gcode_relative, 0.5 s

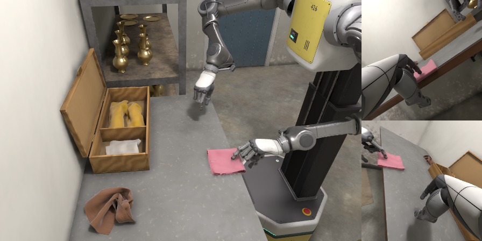R 489 -21 82, 4 6 -100, 67 74 7, 21, tips 14 25 134, 16 77 135, 7 47 80, -11 43 72. L 384 257 -4, 57 1 -82, -82 -1 -58, 49, tips 11 -7 134, 17 -97 136, 7 -47 80, -11 -43 71. Base. Camera 710 924 742, -9 -78 -61, -99 12 0

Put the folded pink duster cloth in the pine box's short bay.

T1 G91 G1 X0.0 Y0.0 Z0.0 A0.0 B0.0 C0.0 S21.1
T2 G91 G1 X37.5 Y-3.1 Z1.9 A0.0 B0.0 C0.0 S34.2
T2 M100 (thumb) 0.6 -8.6 0.1
T2 M100 (index) -0.5 6.5 0.0
T2 M100 (middle) 0.0 -0.9 -1.2
T2 M100 (ring) 0.0 0.0 -0.5
